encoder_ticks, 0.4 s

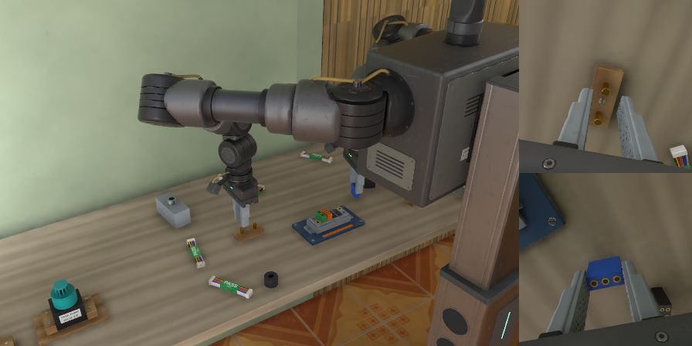R joints 86 7 -119 116 -65 -16 -51, 367 -85 49, 0 0 -100, 93 -37 0, 33. L joints 91 40 -123 116 -61 -13 67, 423 287 63, -1 0 -100, 99 -11 -1, 26. Torso joints 773. Base. Camera -515 884 858, 70 -50 -51, -59 -81 -3
3024,2126,693,3371,1309,1862,1464,33,3080,2503,654,3373,1358,1901,2806,26,773,0,0,2048

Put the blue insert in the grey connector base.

3080,1985,752,3370,1274,1938,1513,0,3077,2503,653,3370,1360,1900,2804,26,775,0,0,2048
